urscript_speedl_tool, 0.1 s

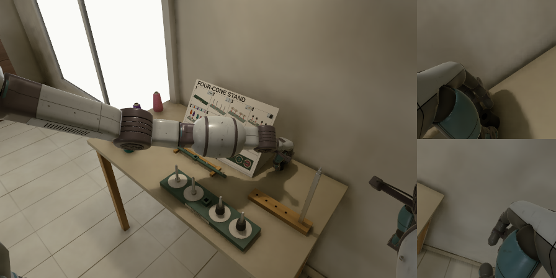R 457 547 344, 0 100 -1, 79 1 61, 20, tips 24 30 133, 25 87 135, 9 54 93. L 318 763 818, 9 99 11, -68 14 -72, 33, tips 22 -33 152, 34 -86 154, 9 -87 154. Base. Camera 789, 1 61 79, 100 -1 0

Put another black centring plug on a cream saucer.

speedl(in_tool([0.000, 0.000, 0.000, 0.00, 0.00, 0.00]), a=5) # right
rq_move(211) # right
set_thumb([0.000, 0.000, 0.000]) # right
set_index([0.000, 0.000, 0.000]) # right
set_middle([0.000, 0.000, 0.000]) # right
speedl(in_tool([0.001, 0.001, 0.006, 0.00, 0.00, 0.00]), a=5) # left
rq_move(181) # left
set_thumb([0.003, -0.025, 0.002]) # left
set_index([-0.001, 0.025, 0.005]) # left
set_middle([0.001, 0.016, 0.005]) # left
set_base([0.000, 0.000, 0.00])
